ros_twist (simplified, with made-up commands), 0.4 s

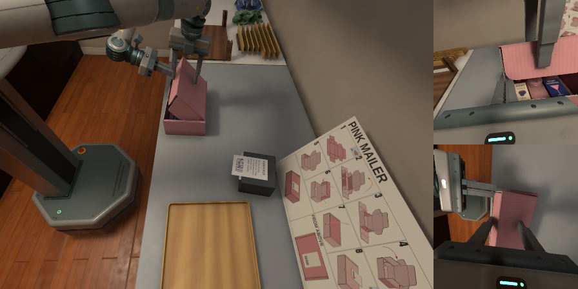R 639 52 162, -18 1 -98, 98 -7 -18, 70. L 624 133 109, 91 -5 -41, -5 -100 0, 2. Base. Camera 685 -613 660, 9 58 -81, 100 -6 6

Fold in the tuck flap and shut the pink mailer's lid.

right_twist: {linear: {x: -0.001, y: 0.000, z: -0.002}, angular: {x: 0.00, y: -0.01, z: 0.00}}
right_gripper: {position: 0.068}
left_twist: {linear: {x: -0.003, y: -0.001, z: 0.002}, angular: {x: 0.00, y: 0.01, z: 0.00}}
left_gripper: {position: 0.016}
cmd_vel: {linear: {x: 0.000, y: 0.000}, angular: {z: 0.000}}
